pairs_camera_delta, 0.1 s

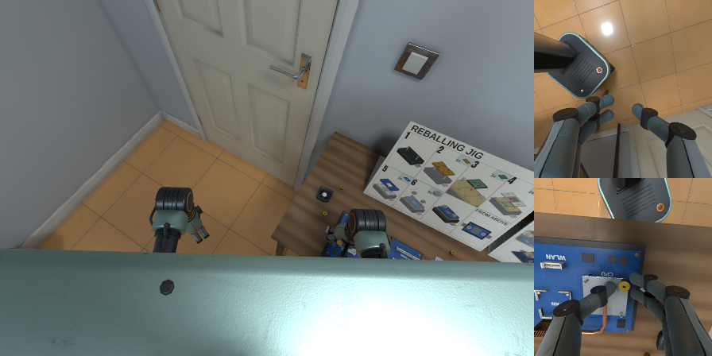R 240 211 812, 0 44 90, -91 -37 18, 18, tips 0 -18 145, 12 17 147, -12 17 147. L -224 164 798, -3 46 89, -62 -70 35, 24, tips 0 21 145, 12 -20 147, -12 -20 146. Base. Camera 872, 0 -44 -90

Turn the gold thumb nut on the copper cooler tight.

R: position x=+0 y=+0 z=+1 rotation rx=+0.0 ry=-12.4 rz=-25.6 grip=-1 thumb thumb_x=+0 thumb_y=+0 thumb_z=+0 index index_x=+0 index_y=+0 index_z=+0 middle middle_x=+0 middle_y=+0 middle_z=+0 | L: position x=+0 y=+0 z=+0 grip=+1 thumb thumb_x=+0 thumb_y=+0 thumb_z=+0 index index_x=+0 index_y=+0 index_z=+0 middle middle_x=+0 middle_y=+0 middle_z=+0 | base forward=+0 left=+0 turn_left=+0.0
